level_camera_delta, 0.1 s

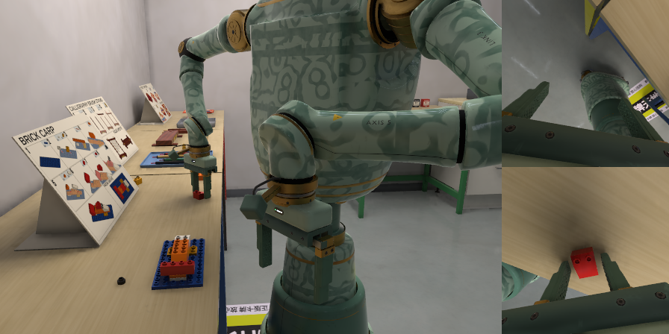R -161 393 1141, 0 100 0, -69 0 72, 49. L 55 303 502, 0 100 0, -59 0 80, 110. Base. Camera 410, 0 26 96, 100 2 0

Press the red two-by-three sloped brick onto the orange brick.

R500501500 L500500500 B500500500
